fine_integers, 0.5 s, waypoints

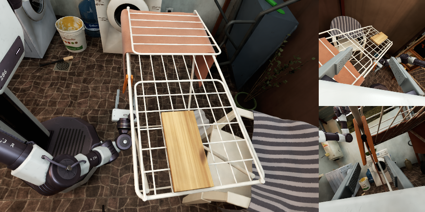R 481 72 842, -2 95 31, 98 7 -16, 64. L 492 247 1207, 53 -73 -43, -77 -63 12, 104. Camera 542 -422 1517, 11 53 -84, 99 0 13
48068,7191,84200,-10199,-8773,-11888,6432,49215,24676,120666,20950,-8942,12327,10400

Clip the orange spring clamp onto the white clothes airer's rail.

41299,6206,81797,-10213,-8771,-11878,8459,49230,24688,120663,20950,-8953,12338,10400
